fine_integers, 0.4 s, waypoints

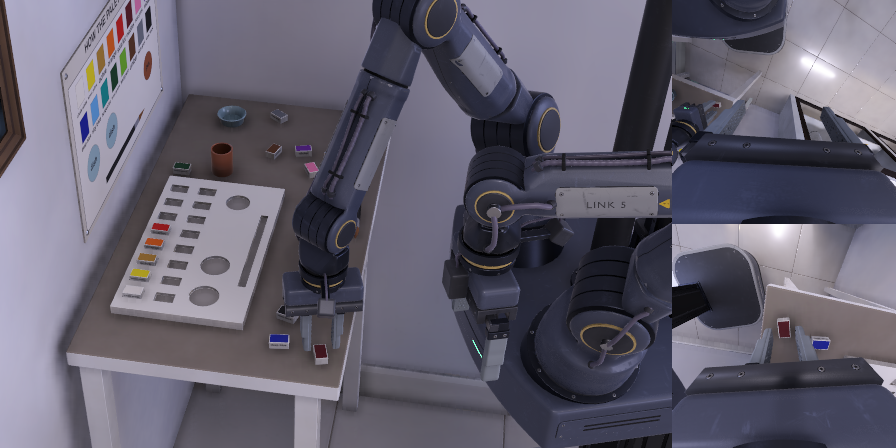R 396 -11 38, 0 0 -100, 100 -5 0, 32. L 261 242 269, 0 0 -100, 0 100 0, 110. Base. Camera 643 1154 1209, -17 -76 -62, -98 20 3
39618,-1094,3776,22807,21591,-42,3190,26079,24189,26948,2,-31397,0,11000,0,0,0

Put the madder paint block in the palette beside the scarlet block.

39702,-1094,1920,22820,21603,0,3190,26060,24208,26947,1,-31399,2,11000,-1,-1,-1
